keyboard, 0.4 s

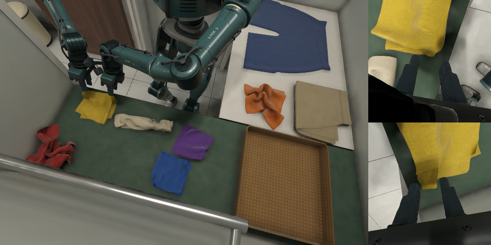R -407 669 424, -22 95 -21, -18 -25 -95, 30. L -290 671 406, -27 94 -20, 17 25 95, 30. Base. Camera 1530, 4 93 36, 100 -5 0

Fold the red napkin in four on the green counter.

R> d3 r14 s26 i1 e1 j2 L> d16 r16 s27 k1 e4 j1
